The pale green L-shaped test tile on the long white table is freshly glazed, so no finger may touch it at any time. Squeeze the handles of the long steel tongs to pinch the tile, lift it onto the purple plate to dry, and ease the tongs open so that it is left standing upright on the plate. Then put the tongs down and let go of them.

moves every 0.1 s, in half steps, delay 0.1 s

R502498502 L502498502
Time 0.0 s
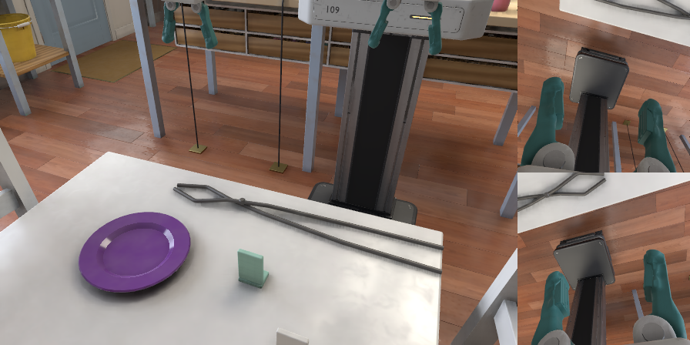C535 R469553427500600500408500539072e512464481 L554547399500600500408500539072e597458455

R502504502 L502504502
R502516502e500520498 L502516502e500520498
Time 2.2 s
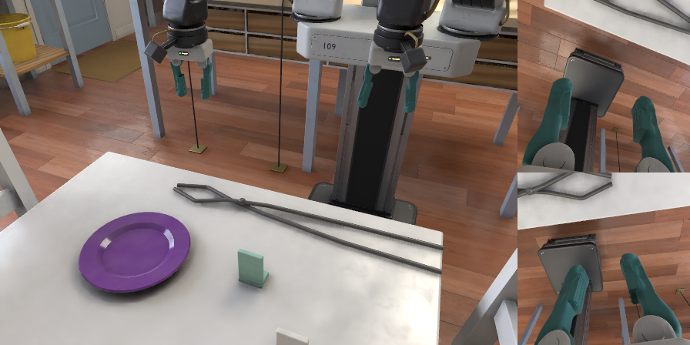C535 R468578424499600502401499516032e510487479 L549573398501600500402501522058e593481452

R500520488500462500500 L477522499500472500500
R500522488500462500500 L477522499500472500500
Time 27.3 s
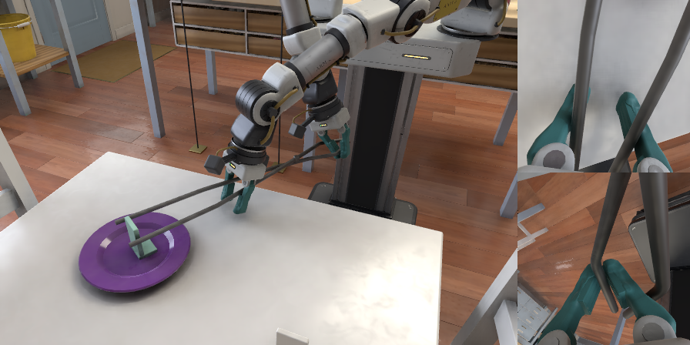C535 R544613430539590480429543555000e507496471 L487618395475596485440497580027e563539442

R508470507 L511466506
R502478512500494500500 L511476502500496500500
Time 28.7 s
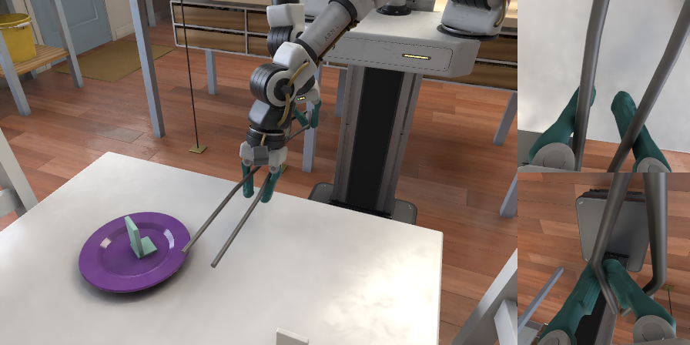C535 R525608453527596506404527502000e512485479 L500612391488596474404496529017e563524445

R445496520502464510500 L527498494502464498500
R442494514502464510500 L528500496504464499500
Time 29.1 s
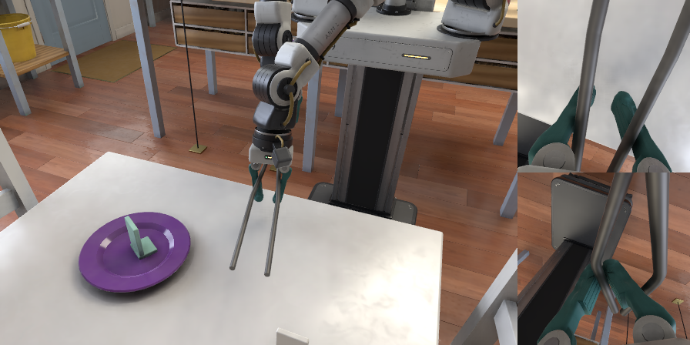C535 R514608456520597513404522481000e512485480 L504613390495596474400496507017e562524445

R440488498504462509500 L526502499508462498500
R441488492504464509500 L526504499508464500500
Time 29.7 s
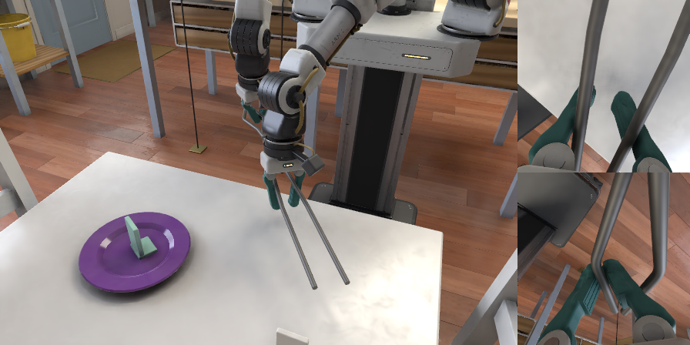C535 R496604453505597522417516447000e511487479 L512615389504598482405498468017e563526444

R448484466502462510500 L525504501509466504500
R451484461502464510500 L523504501509466504500
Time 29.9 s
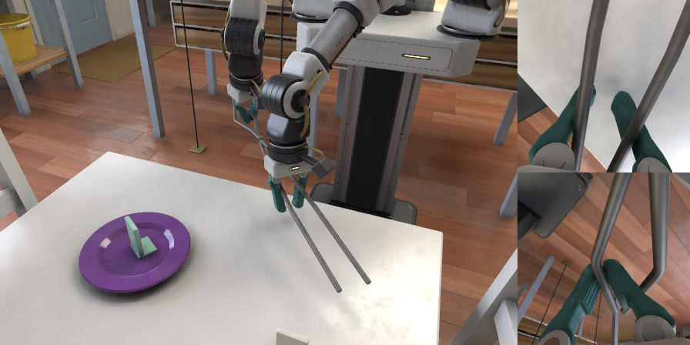C535 R489603449498597524426514434000e510488478 L515617389505599486411498454017e563527443

R454484456502464512500 L522504499509464504510
R457486452500464512500 L520504500509466504500
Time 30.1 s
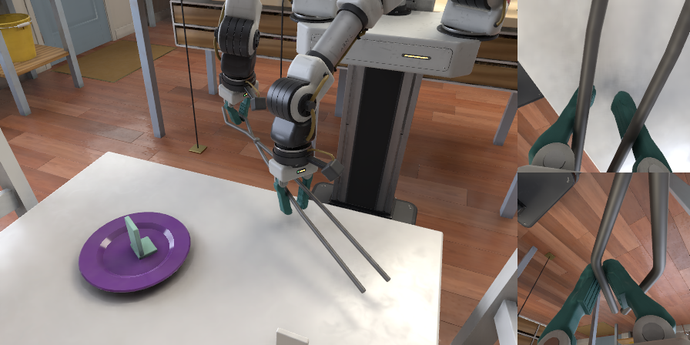C535 R486602446493597524432513428000e510489476 L516617389505599489416498446017e564527441

R460484447500464510500 L522504499509466506500
R464484446500464510500 L520504500508468507500
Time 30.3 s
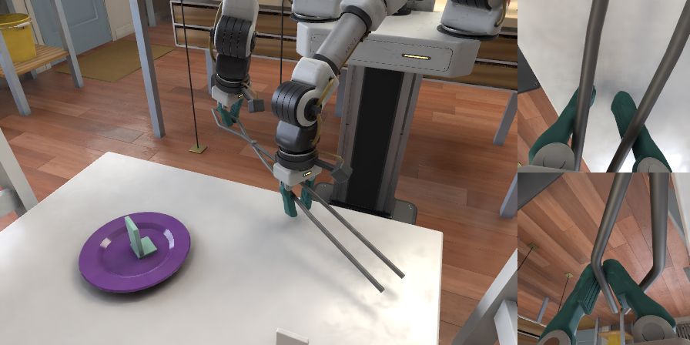C535 R481601441486596523442511420000e510491475 L518618389505600493423499436026e565527440

R471486449500466510500 L518502500507470505500
R479488459500476508500 L514504499505476505500
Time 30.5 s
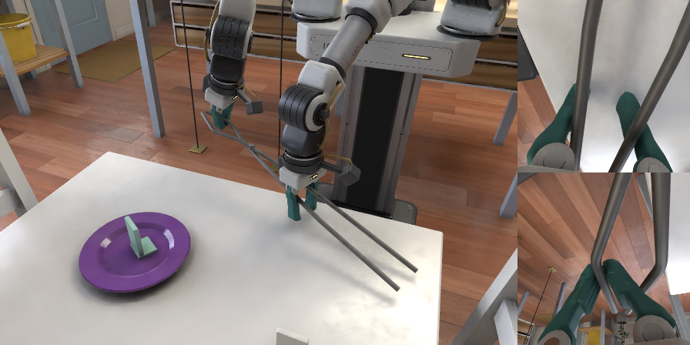C535 R477599435481596522452510413000e510492473 L520619389503600496431499428027e566526439

R488492474499484504500 L510504500505484503531
R498494488 L506502501
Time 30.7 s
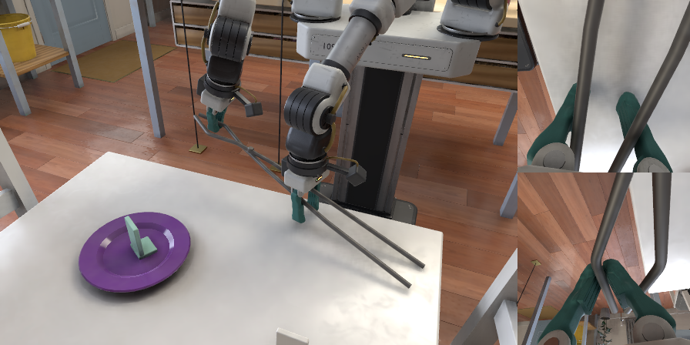C535 R475598431477595520458509410000e510493472 L521620389502600498437500422031e567527438

R501496496
R504496499500500502500
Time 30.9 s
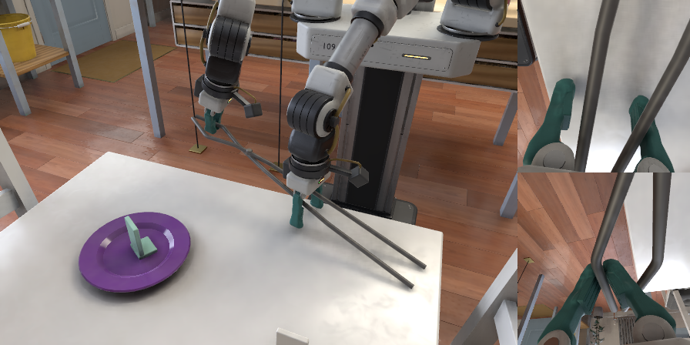C535 R475598431476595519460508409000e510493472 L521620389502600499438500421058e567527438

hold
hold
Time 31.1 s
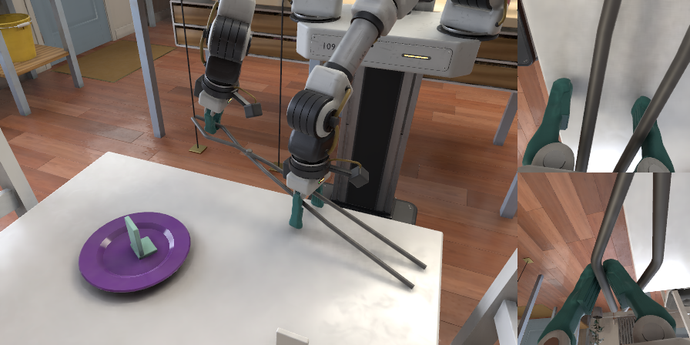C535 R475598430476595519460509409000e510493472 L521620389502600499438500421058e567527438

R502496502
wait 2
R500502502 L502492502
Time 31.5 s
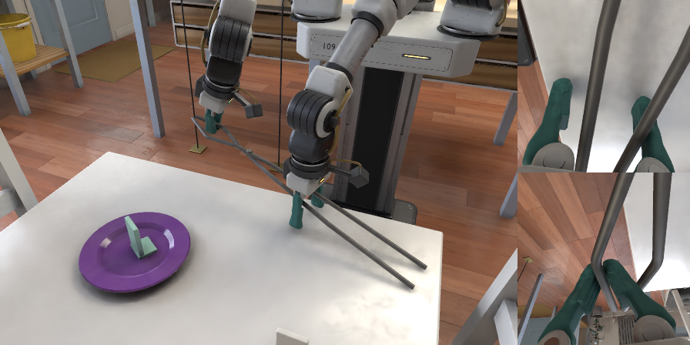C535 R475598430476595520460509409000e510493472 L521620388502600499438500421058e567527438

R498512502498500498500 L503484504
R497526505495500497500 L503470504
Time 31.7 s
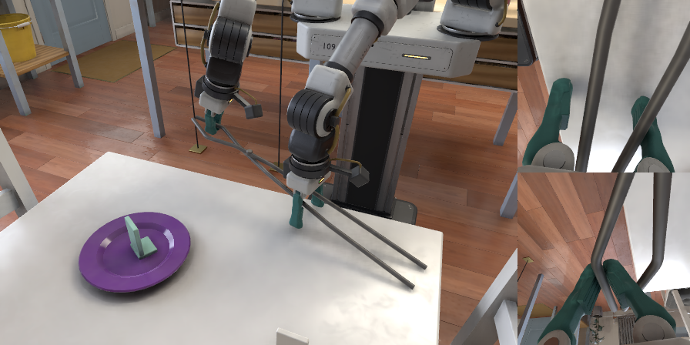C535 R475600431476595519460509409000e510494471 L521619389502600499438500421058e567526438

R497540505493500497500 L502456502
R497552507491500496500 L502444502
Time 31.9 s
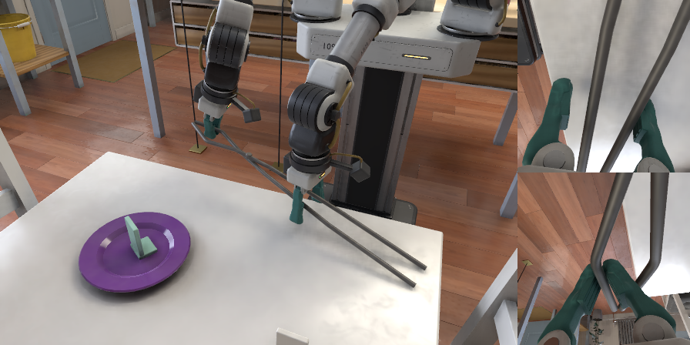C535 R474604431478596517460507409000e508496471 L521615389502600499438500421058e567523439

R497558507491500496500 L505440503
R497562505491498494500 L510438510
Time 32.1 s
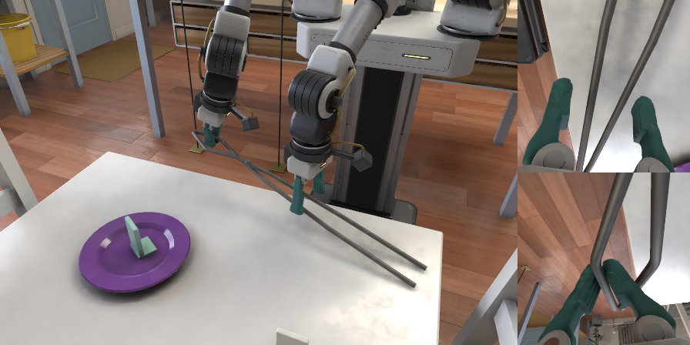C535 R473610432480597514460505408000e506499469 L521609389501600499438500421058e568518440

R499562504491498496500 L518436517
R500554502491500496500 L520442518500500500500
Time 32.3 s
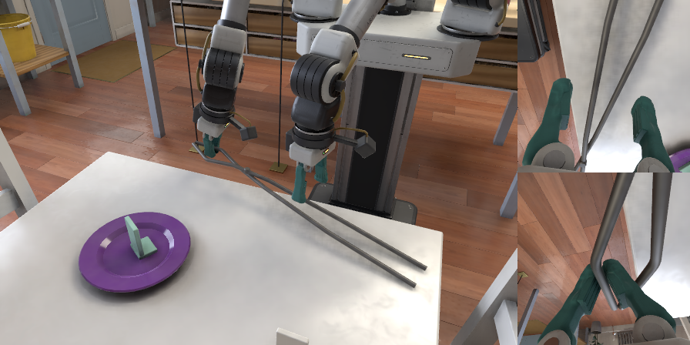C535 R473617432482598512461504408000e504503468 L523603390501600499438500421058e569512442

R500544502491502498500 L520452518
R502532502493500497500 L517466513
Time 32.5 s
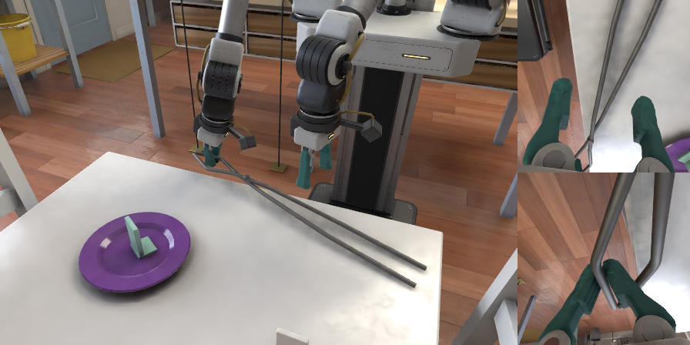C535 R473622432483598509460501408000e502506467 L524598392501600498438499421058e571507444

R502518502 L512476508
R502506500
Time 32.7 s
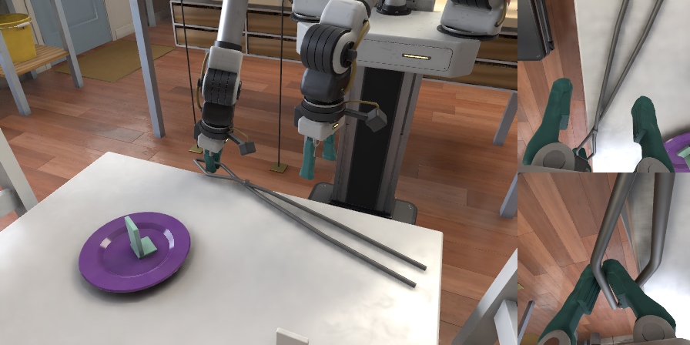C535 R473625432484598507461501408000e501508466 L525596393501600499438500421058e571505444

hold
hold
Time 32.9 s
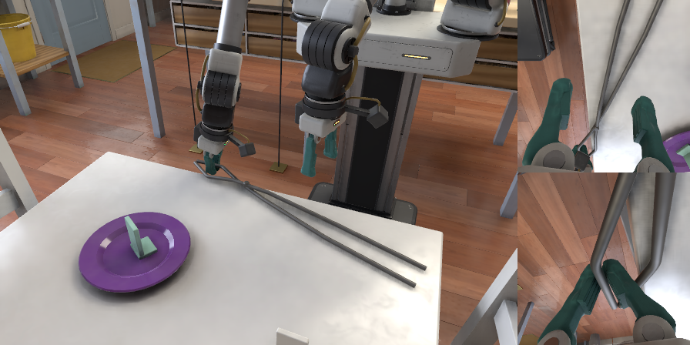C535 R473625432484598507461500408000e501508466 L525595393501600499438500421058e572504445

hold
R502496502498500500511
hold
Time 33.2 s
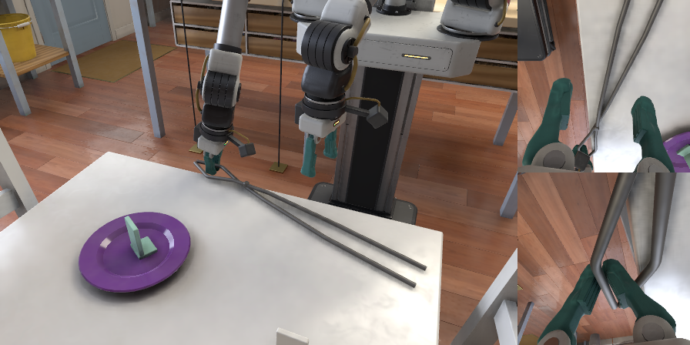C535 R473625432484598507461500408000e501508466 L525595393501600499438500421058e572505445

hold
hold
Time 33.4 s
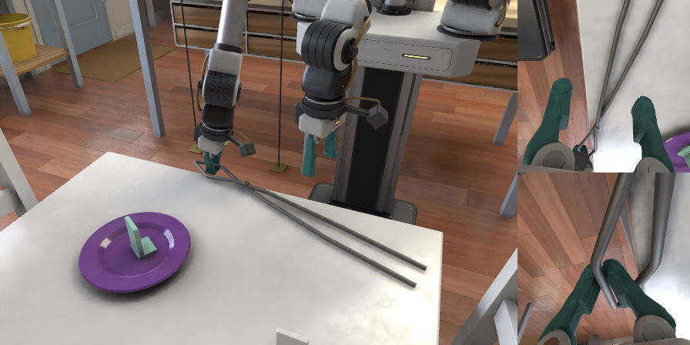C535 R473625432484598506461500408017e501508466 L525595393501600499438500421058e572505444

L502498502
hold
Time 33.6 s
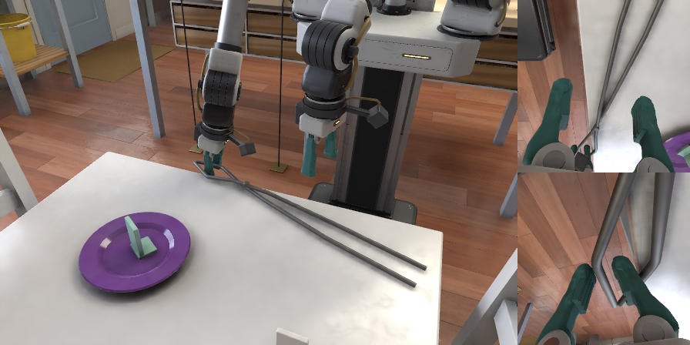C535 R473625432484598507461500408017e501508466 L526595393501600499438500421058e572505444

R502494502
R502484502
R502468502
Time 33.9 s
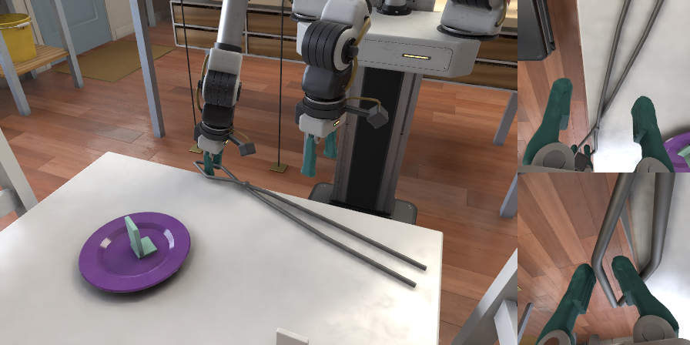C535 R473625432484598507461500408017e501507467 L525595393501600499438500421058e572504445

R502450500
R501432504
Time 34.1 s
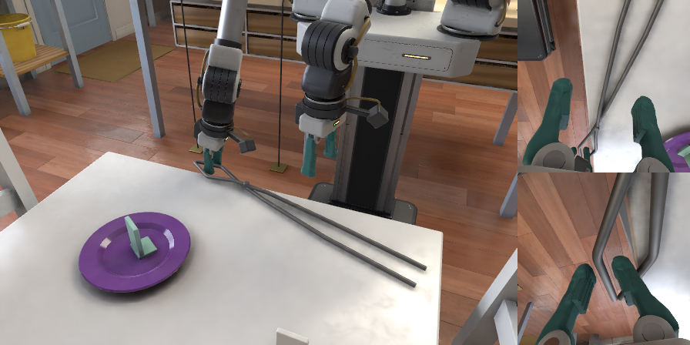C535 R473621432483598506461500408017e502503469 L525595393501600499438500421058e572504445

R503420514
R502420520
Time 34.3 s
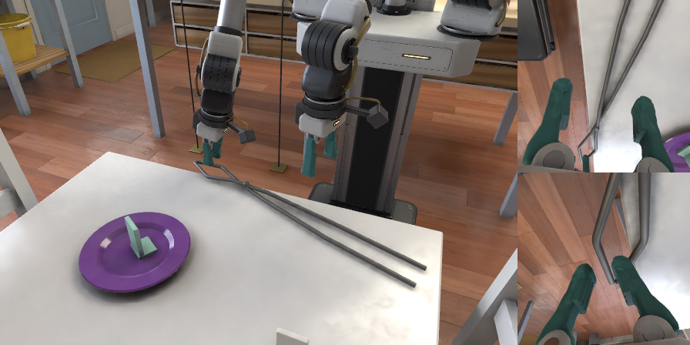C535 R473614432483598506461499408017e503498472 L525595393502600499438500421058e572505445

R503432524
R504456522
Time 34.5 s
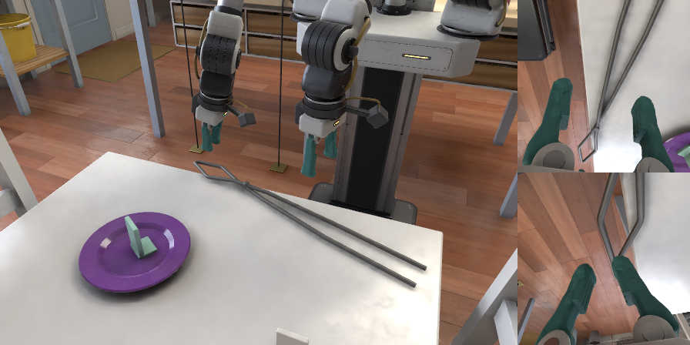C535 R473605435483598506461499408017e505492476 L526595393501600499438500421058e572505444

hold
R503494504
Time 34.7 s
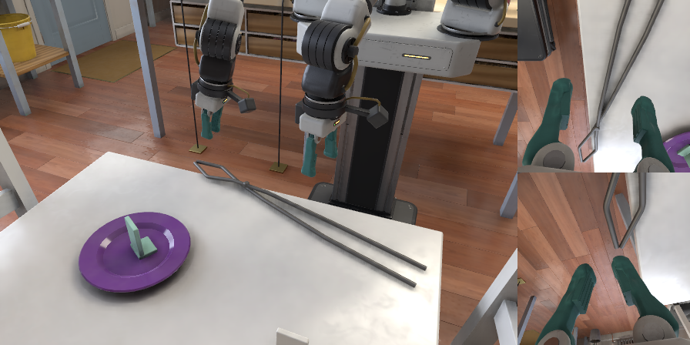C535 R473602437483598506461499408017e505491478 L526595393501600499438500421058e572505444

hold
hold
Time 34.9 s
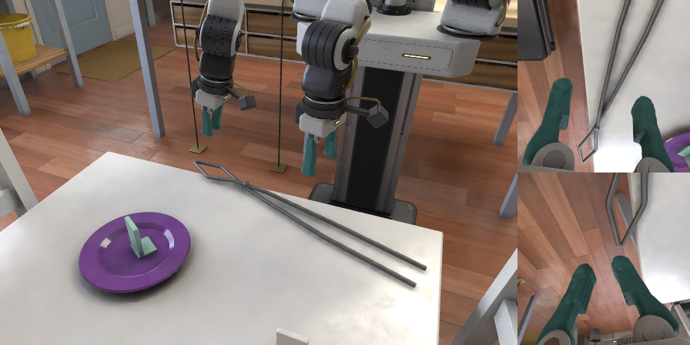C535 R473602437484598507461500408017e505491478 L525595393501600499438500421058e572505444

hold
hold
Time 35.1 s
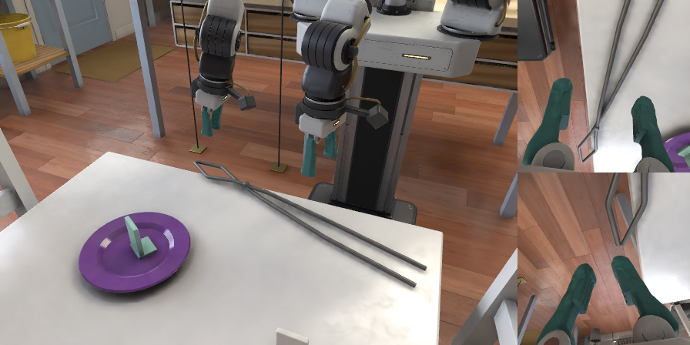C535 R473602437484598507461500408017e505491478 L525595393501600499438500421058e572505444

hold
hold
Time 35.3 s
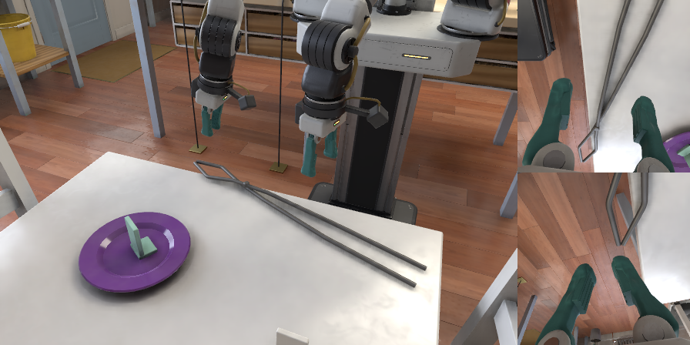C535 R473602437484598507461500408017e505491478 L525595393501600499438500421058e572505444

hold
hold
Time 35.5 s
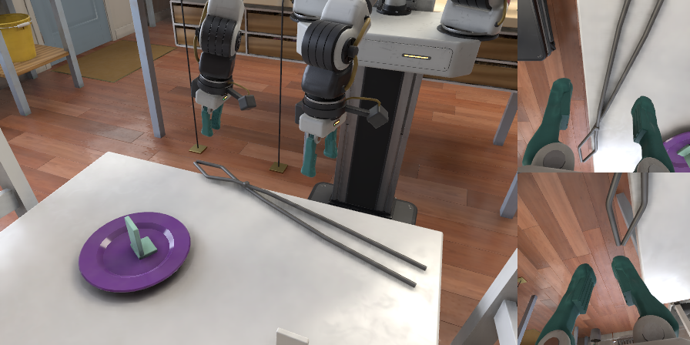C535 R473602437484598507461500408017e505491478 L525595393501600499438500421058e572505444

hold
hold
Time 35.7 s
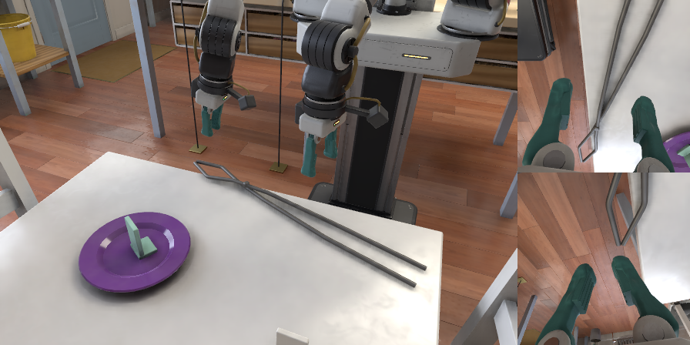C535 R473602437484598507461500408017e505491478 L525595393501600499438500421058e572505444

done
